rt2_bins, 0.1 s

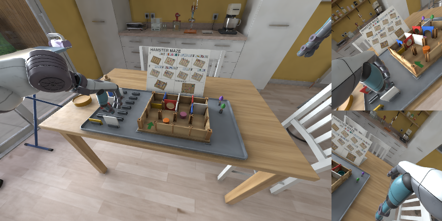R 693 -351 368, 0 0 -100, 100 0 0, 119, tips 21 -14 152, 30 130 154, 6 130 155. L 605 331 131, 4 -2 -100, -98 20 -4, 14, tips 22 -41 154, 30 -75 154, 5 -75 154. Base. Head 12 42. Camera 262 17 477, 73 15 -67, 21 -98 0

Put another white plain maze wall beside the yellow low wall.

0 128 128 128 128 128 128 0 128 128 128 128 128 128 128 128 128 124 137 124 129 127 139 225 128 128 128 128 128 128 128 128 128 128 128 128 128 128
